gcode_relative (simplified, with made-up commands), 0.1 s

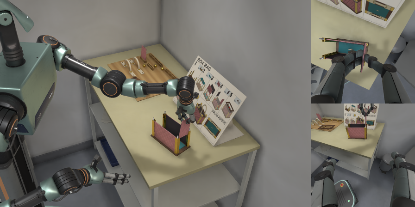R 412 -153 216, 50 71 -50, 82 -58 -1, 126, tips 0 -75 146, 12 74 147, -12 74 147. L 693 188 194, 6 24 -97, 78 -62 -10, 0, tips 0 9 146, 12 -7 147, -12 -8 146. Base. Camera 644 -1030 1251, -6 78 -62, 100 9 1

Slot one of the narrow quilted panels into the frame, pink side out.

T2 G91 G1 X-1.8 Y-1.9 Z-3.4 A1.1 B-0.9 C0.0 S0.3
